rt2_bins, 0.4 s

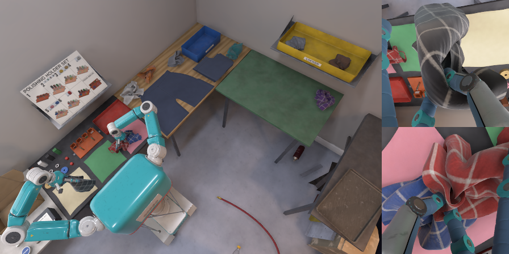R 433 -216 863, 0 0 -100, 100 2 0, 0, tips 0 -7 125, 83 0 119, 0 4 127, -83 0 119. L 329 188 1177, 7 -11 -99, -55 82 -13, 0, tips 0 3 124, 75 0 122, 0 -8 128, -75 0 122. Base. Camera -482 -119 2350, 34 -30 -89, -77 -63 -8

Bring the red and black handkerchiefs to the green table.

0 127 120 113 128 128 128 255 128 128 128 128 128 128 128 128 128 128 128 128 128 128 128 128 128 128 255 128 128 128 128 128 128 128 128 128 128 128 128 128 128 128
